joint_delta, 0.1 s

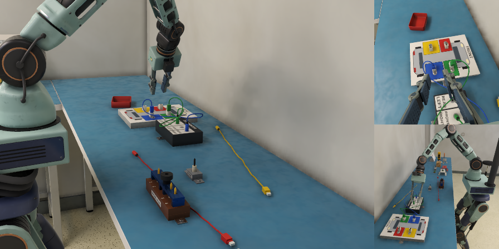R joints 11 42 44 102 5 25 -73, 527 341 155, 12 57 -82, 99 -5 11, 32. Torso joints 396. Base. Camera -88 -997 479, 46 84 -30, 88 -48 2

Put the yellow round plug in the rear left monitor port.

R494461489541433440440500 B500500500
